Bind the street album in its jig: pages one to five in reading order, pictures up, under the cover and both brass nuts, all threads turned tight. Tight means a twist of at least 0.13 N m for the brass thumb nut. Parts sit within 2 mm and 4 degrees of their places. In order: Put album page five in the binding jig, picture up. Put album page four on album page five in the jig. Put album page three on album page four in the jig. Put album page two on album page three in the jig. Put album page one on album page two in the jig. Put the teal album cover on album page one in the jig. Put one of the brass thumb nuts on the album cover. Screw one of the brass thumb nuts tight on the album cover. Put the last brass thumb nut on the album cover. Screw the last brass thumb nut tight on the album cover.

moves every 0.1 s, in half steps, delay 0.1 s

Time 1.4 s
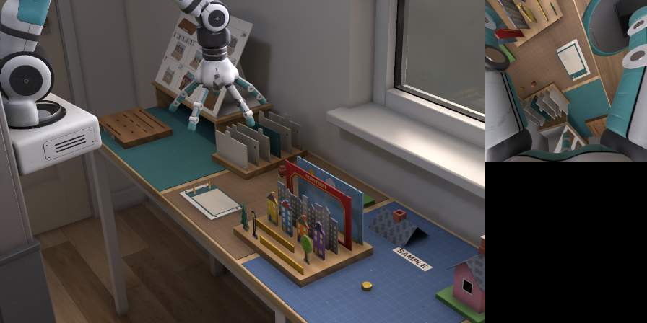C526 R476663653500600500434500576158t500383627i611464629m569596629r431596629l389464629e401534632

B520548501
B522554501
B523558500
B523559500
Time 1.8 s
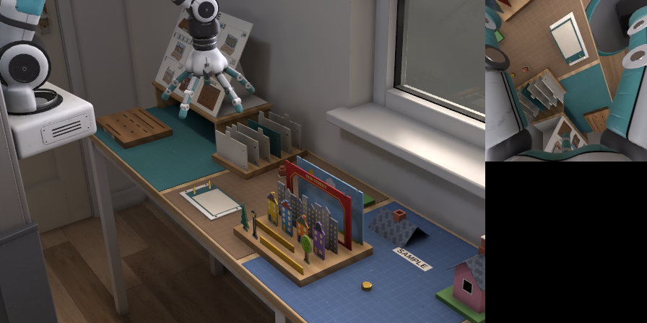C526 R468663677500600500434500575158t500383627i611464629m569596629r431596629l389464629e393534655

B523559500
B523557500
B521553500
B519547501
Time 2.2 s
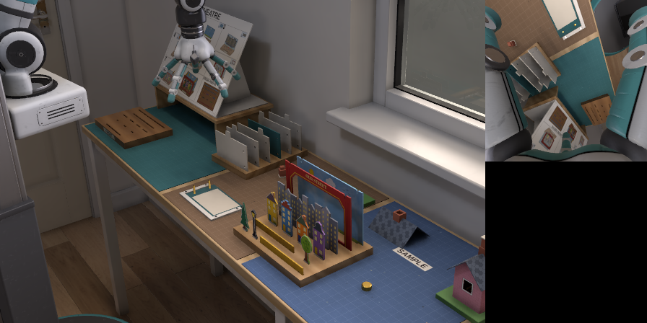C526 R458663703500600500434500575158t500383627i611464629m569596629r431596629l389464629e384534681

B516539501
B512530500
B508520500
B504509500
